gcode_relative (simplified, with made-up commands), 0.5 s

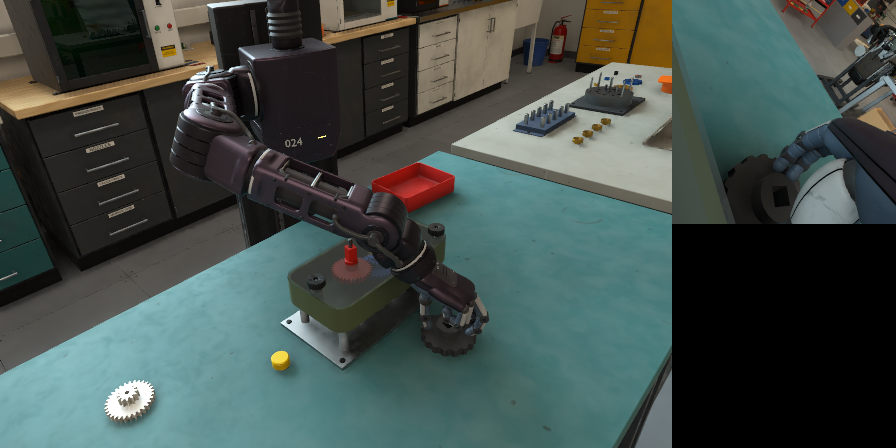R 586 49 24, 0 0 -100, 55 83 0, 46, tips 12 9 105, 20 67 105, 5 68 105, -8 34 53, -18 33 47. Camera 1030 -274 518, -81 29 -51, 37 93 -6

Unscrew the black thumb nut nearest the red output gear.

G91 G1 X-7.5 Y-17.5 Z70.6 A0.0 B0.1 C-2.0 S36.6
M100 (thumb) -0.1 5.7 -0.2
M100 (index) 0.0 -4.8 0.0
M100 (middle) 0.0 -4.6 -0.1
M100 (ring) 0.1 -1.0 2.4
M100 (little) 0.7 -0.8 3.0
